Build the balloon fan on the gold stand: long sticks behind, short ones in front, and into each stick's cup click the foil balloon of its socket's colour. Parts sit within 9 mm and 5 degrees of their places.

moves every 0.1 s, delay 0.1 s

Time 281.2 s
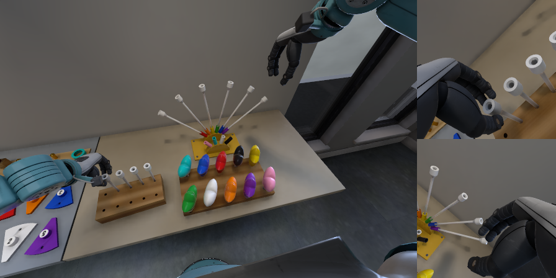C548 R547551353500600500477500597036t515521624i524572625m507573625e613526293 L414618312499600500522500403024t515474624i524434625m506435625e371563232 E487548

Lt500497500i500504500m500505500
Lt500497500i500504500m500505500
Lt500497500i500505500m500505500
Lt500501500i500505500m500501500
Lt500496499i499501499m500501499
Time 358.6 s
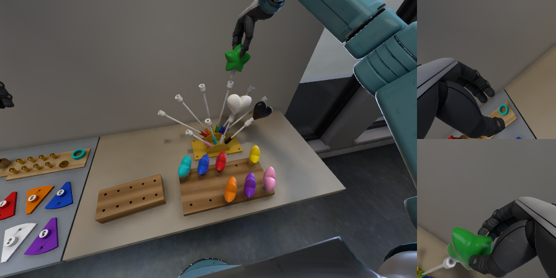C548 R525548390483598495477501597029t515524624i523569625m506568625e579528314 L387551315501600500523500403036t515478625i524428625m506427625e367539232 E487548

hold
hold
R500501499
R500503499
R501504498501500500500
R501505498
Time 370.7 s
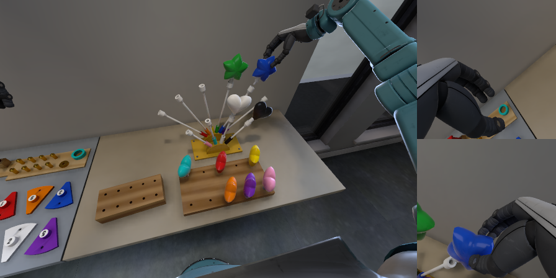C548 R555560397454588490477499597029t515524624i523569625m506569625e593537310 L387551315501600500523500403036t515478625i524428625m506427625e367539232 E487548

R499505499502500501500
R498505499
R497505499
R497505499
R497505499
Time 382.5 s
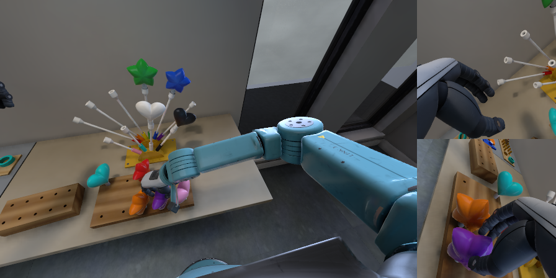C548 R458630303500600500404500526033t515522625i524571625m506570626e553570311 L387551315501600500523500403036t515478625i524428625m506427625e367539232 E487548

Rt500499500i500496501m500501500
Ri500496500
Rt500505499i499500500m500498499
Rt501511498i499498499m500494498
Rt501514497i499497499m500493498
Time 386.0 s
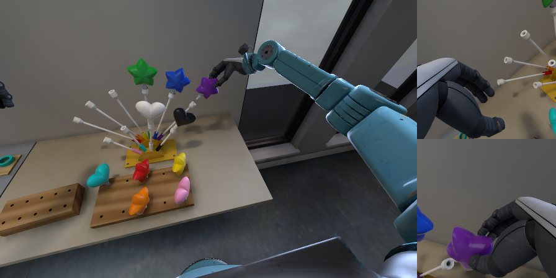C548 R504578392430570485478499597029t515524624i524568625m506568625e579553314 L387551315501600500523500403036t515478625i524428625m506427625e367539232 E487548

hold
hold
R500500499
hold
hold
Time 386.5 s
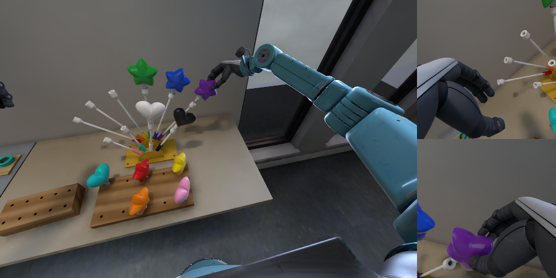C548 R502579392430570485478499598029t515524624i523568625m506568625e579554314 L387551315501600500523500403036t515478625i524428625m506427625e367539232 E487548

hold
R499502499
R498504498501500499500
R498505497502500499500
R497504498
R496504498
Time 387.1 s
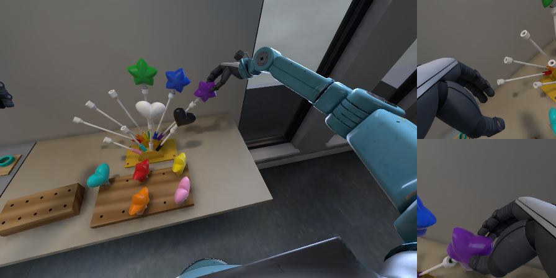C548 R502581391430571486478497598029t515524624i523568625m506568625e580555313 L387551315501600500523500403036t515478625i524428625m506427625e367539232 E487548

R496504499
R496504499
R496504499
R495504499
R496504499
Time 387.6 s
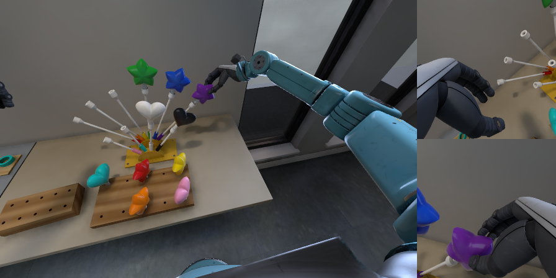C548 R499583391430571486478497598029t515524624i523568625m506568625e579556313 L387551315501600500523500403036t515478625i524428625m506427625e367539232 E487548

R496504499
R496504499
R495505499t500511498
R494507498t500513498i500494499m500493498
Rt500515496i499493498m500492497
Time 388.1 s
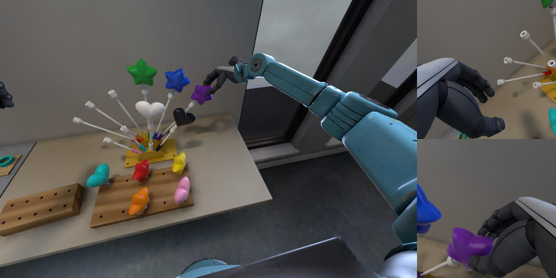C548 R498584391430570487479497598029t515524624i523568625m506568625e578556314 L386551315500600501523500403036t515478625i524428625m506427625e367539233 E487548

R495506498499500499500
hold
hold
R497504499
R499502499t500512498i500495499m500494498
R499502499t500504500i500498500m500498500
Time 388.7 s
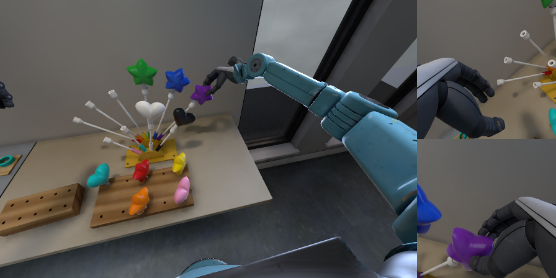C548 R498584391430571487479497598029t514523624i523567625m506568625e578556314 L386551315500600500523500403036t515478625i524428625m506427625e367539233 E487548

Rt500499500i500501500m500501500
Rt500499500
Rt500498500i500502500m500502500
R499501500t500498500i500503500m500503500
Rt500495500i500506500m500508500
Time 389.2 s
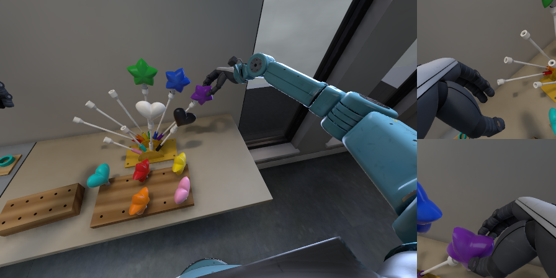C548 R498585390431571487479498598034t514521624i524570625m506570625e578556313 L387551315501600500523500403036t515478625i524428625m506427625e367539232 E487548

Rt501493500i500508500m500508500
Rt501496500
hold
R501499500 L500501500t501502500i500498500m500499500
R507493502 L501507501500496500500t501507500i500493500m500493500
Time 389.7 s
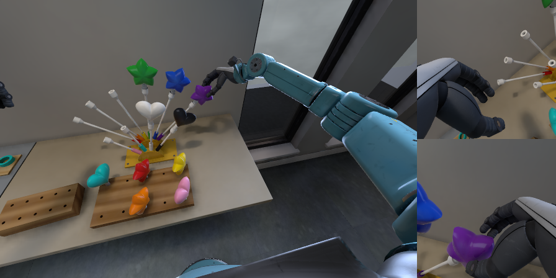C548 R498585390431571486479498598048t515515624i524578625m506578625e578556313 L387551315501600500523500403036t515478625i524428625m506427625e367539232 E487548

R514487503 L503514501500492500500
R520482502500500499500e513488498 L505521502500488500500
R522478499501500497500t500499500i500501500m500501500 L505527503500485500500
R524475489502500493500 L506531504500483500500
R524474478502500488500 L507532504500482500500
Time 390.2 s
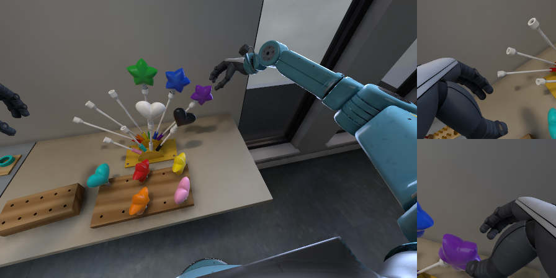C548 R507576390433573487479497598048t515515624i524578625m506579625e583552313 L388562316501600500542500409049t515485625i524421625m507421625e367542233 E487548

R522476471503500485500 L507532504500482500500
R520478468503499483500 L506532503500482500500
R518480466503499482500 L507533503500482500500
R517480466503500482500 L507533504500481500500
R517481466502500483500e515478490 L507533504500481500500
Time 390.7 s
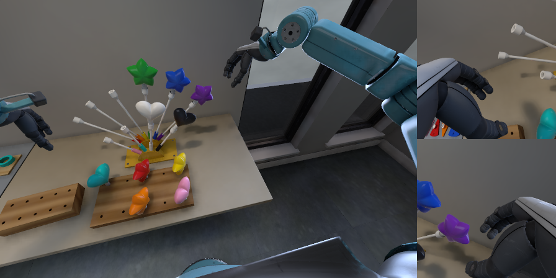C548 R519564374457590493478498598049t515515624i524579625m506579625e597541307 L392579318501600501570500428049t515485625i524421625m507421625e370549239 E487548

R517481466502499483500 L506533504499482501500e510513518
R516481465503499482500 L506534504499482501500
R515481467503499483500 L506534504500482500500
R513485471502499485500 L507537503500482500500
R511487476501499487500 L506538504500482500500
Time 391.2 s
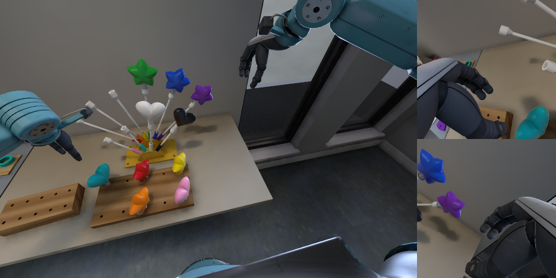C548 R529555357487599499477498597049t515515624i524579625m506579625e604531302 L395598320500600500590500456049t515485625i524421625m507421625e375557248 E487548

R508490482501500490500 L505538503500486500500
R505493487501500493500 L504536502500490500500
R502497493 L502529501
L501520500e502505500
L500510500500500500500
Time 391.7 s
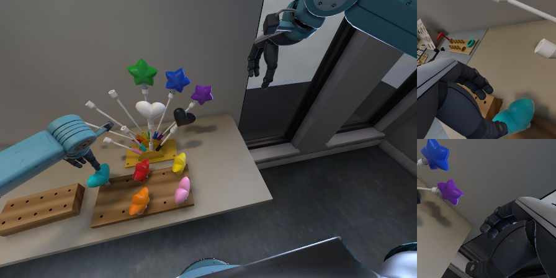C548 R533551349500600501477499597049t515515624i524579625m506579625e604526301 L397616321500600500597500474049t515485625i524421625m507421625e382567253 E487548

hold
L500500500
hold
R500500500 L500502500
L500509500500501500500
L500517499
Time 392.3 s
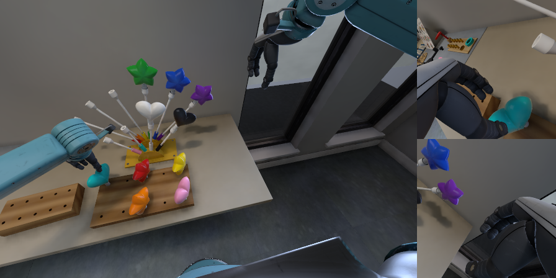C548 R533551349500600500477500597049t515515624i524579625m506579625e604526301 L397618321500600500597500474049t515485625i524421625m507421625e382567253 E487548

L500523499500501500500
L501525500500502500500
L500522500
L500516500
L500509500
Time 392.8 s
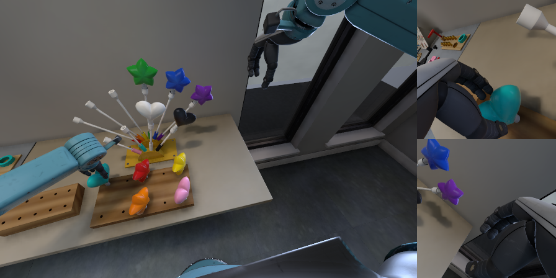C548 R533551349500600500477500597049t515515624i524579625m506579625e604526301 L397629321500600499596500472049t515485625i524421625m507421625e384572252 E487548

hold
hold
Lt500494500i500503500m500503500
Lt500492500i500505500m500505500
Lm500505500
Lt500494500i500505500m500505500
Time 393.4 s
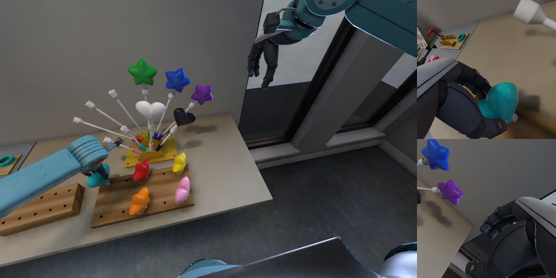C548 R533551349500600500477500597049t515515624i524579625m506579625e604526301 L398631321500600500596500472040t516480625i524424625m506424625e384573252 E487548

Lt500495500i500505500m500505500
Lt500500499i500505500m500501500
Lt500494498i500502499m500502499
Lt501487497i500504499m500504498
L500499500t501482496i499506499m500507498
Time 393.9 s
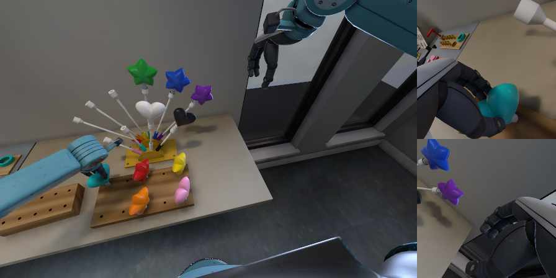C548 R533551349500600500477500597049t515515624i524579625m506579625e604526301 L398631321500600500596500472036t515478624i524428625m507427625e384573252 E487548

L500490500i499507499
L500480500i499508498m499508498
L501471502501502500500
L502465505501505499500e493483502
L503463510501509498500e492481502
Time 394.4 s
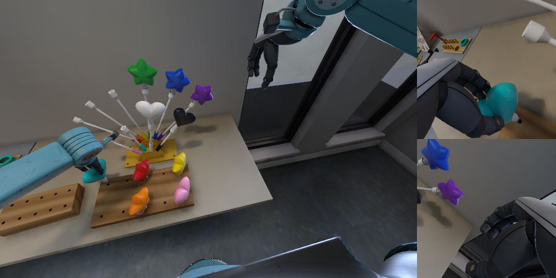C548 R533551349500600500477500597049t515515624i524579625m506579625e604526301 L398621321500600501595500470033t515476624i524428625m506427625e383570252 E487548

L505463515502514498500e493482502
L507466517503517497500
L507468517503517497500
L507470517503517497500
L507471518503517497500
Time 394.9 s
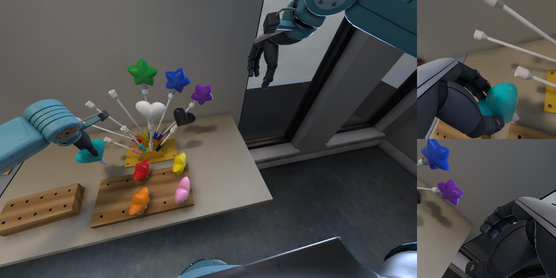C548 R533551349500600500477500597049t515515624i524579625m506579625e604526301 L401603330506600504584498445033t515476624i524428625m506427625e379561253 E487548

L506472518503517497500
L507473517503517496500
L507472517503517496500
L507473518503517497500
L507473518503517497500
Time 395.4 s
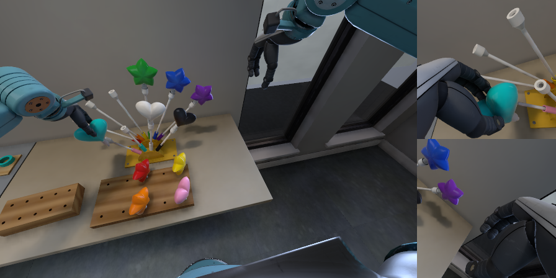C548 R533551349500600500477500597049t515515624i524579625m506579625e604526301 L405587339513599506562497421033t515476624i524428625m506427625e378555254 E487548

L507474518503516497500e502488507
L507475518503516497500
L508476517503516497500
L508482515503515497500
L507489514503513497500
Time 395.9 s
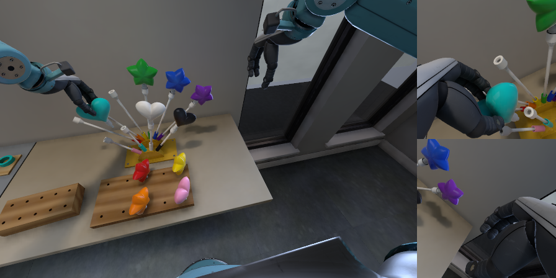C548 R533551349500600500477500597049t515515624i524579625m506579625e604526301 L410574349521598506535498406033t515476624i524428625m506427625e380550258 E487548

L506498511502509498500
L506506507501506499500
L506512504
L504514502501501500500
L502510500
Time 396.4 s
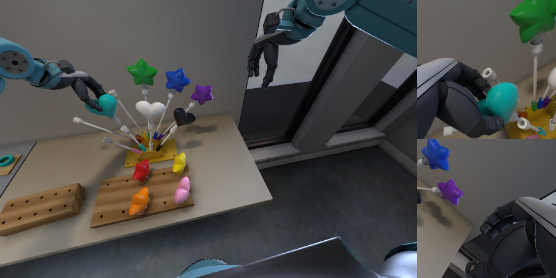C548 R533551349500600500477500597049t515515624i524579625m506579625e604526301 L413576353524597505523500403033t515476624i524428625m506427625e382551261 E487548

hold
hold
hold
L500502500499501501500
L501504500
L501505499499501501500
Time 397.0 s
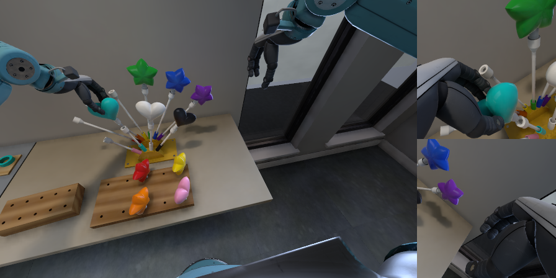C548 R533551349500600500477500597049t515515624i524579625m506579625e604526301 L413578353523597505522500402033t515476624i524428625m506427625e382552261 E487548

L501506499500501501500
L501506500500501501500
L502506500
L502506500
L502506500
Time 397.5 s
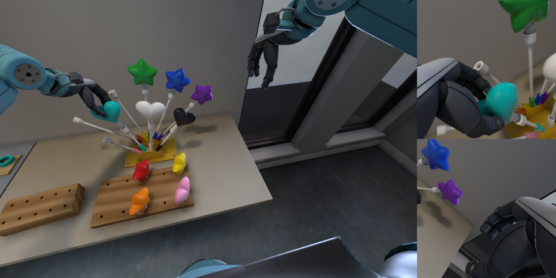C548 R533551349500600500477500597049t515515624i524579625m506579625e604526301 L414581353522597504520500402033t515476624i524428625m506427625e383553261 E487548

L501506501
L501505501
L502505500
L502506500
L501505500
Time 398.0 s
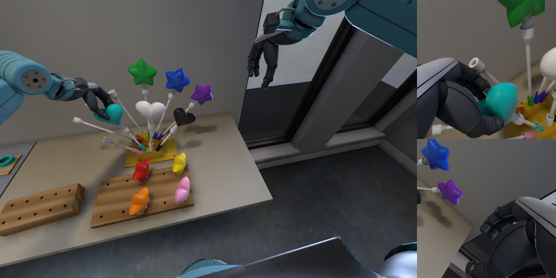C548 R533551349500600500477500597049t515515624i524579625m506579625e604526301 L415584353522597504520500402033t515476624i524428625m506427625e383555261 E487548

L501505500
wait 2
Lt502483496i499508499m500508498
L501507500t502479494i499511498m500511497
L502509500t502478494
L502511500
L502513500
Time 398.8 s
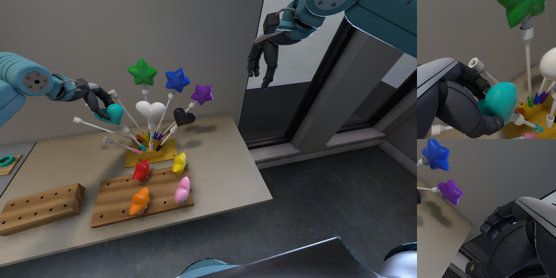C548 R533551349500600501477499597049t515515624i524579625m506579625e604527301 L415584354522597505520501402033t515475624i524428625m506427625e383555261 E487548

L503516501
L503517501
L503518500
hold
hold
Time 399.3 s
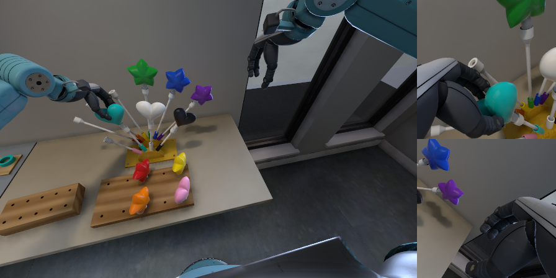C548 R533551349500600501477499597049t515515624i524579625m506579625e604527302 L415584354522597506521501402033t515475624i524428625m506427625e383556262 E487548

hold
L501509499
L500502499t501483496i499508499m500508498
L500501500t500494499i500503500m500503500
Lt500501500i500499500m500499500
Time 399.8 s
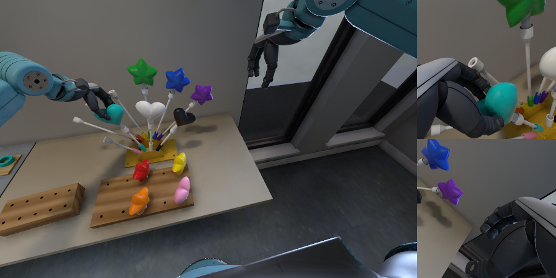C548 R533551349500600500477500597049t515515624i524579625m506579625e604527301 L415584353522597504520500402033t515476624i524428625m506427625e383555261 E487548

L500502499t500501500i500499500m500499500
Lt500502500i500498500m500498500
Lt500502500i500498500m500498500
Lt500507500i500494500m500494500
Lt500509500i500493500m500493500
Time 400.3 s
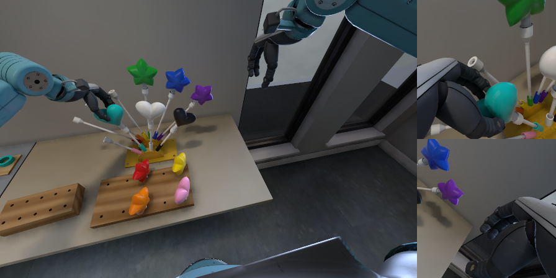C548 R533551349500600500477500597049t515515624i524579625m506579625e604526301 L415584353522597504520500402039t515479624i524425625m506424625e383555261 E487548

Lt500507500i500496500m500496500
Lm500499500
L500498500m500501500
L498490500
L495480499e497488500
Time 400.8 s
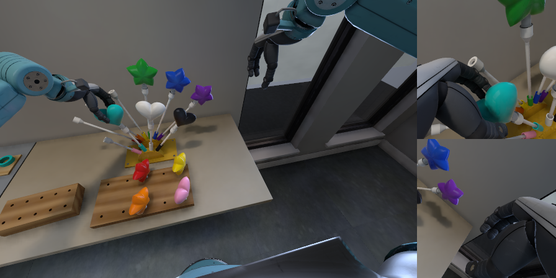C548 R533551349500600500477500597049t515515624i524579625m506579625e604526301 L415584353522597504520500402052t515487624i524420625m507419625e383555261 E487548

L495474496500499500500
L497472492500497500500t500499500
L505475485500493501500i500501500m500501500
L515481476499488502500
L525491471498485502500
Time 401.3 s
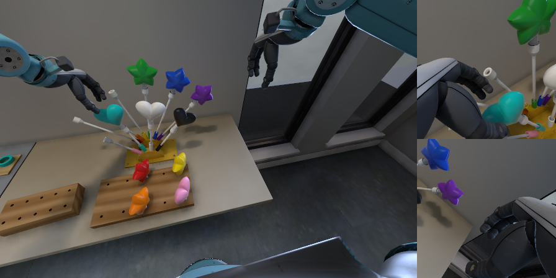C548 R533551349500600500477500597049t515515624i524579625m506579625e604526301 L415571348521598506528500404051t515486624i524420625m506420625e381549260 E487548

L531502469498483502500
L536512471498482503500
L538520473497482503500
L539525476496482502500e521507522
L540527477496482502500e524498525
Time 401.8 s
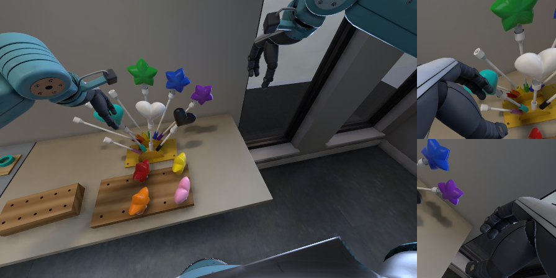C548 R533551349500600500477500597049t515515624i524579625m506579625e604526301 L433575333514599508557499418051t515486624i524421625m506420625e384550264 E487548

L540528477496482503500e527490527
L539528477496482503500e533494528
L539528478497482502500e538494528
L540529479497482502500e541487527
L539528479496482503500e547482526
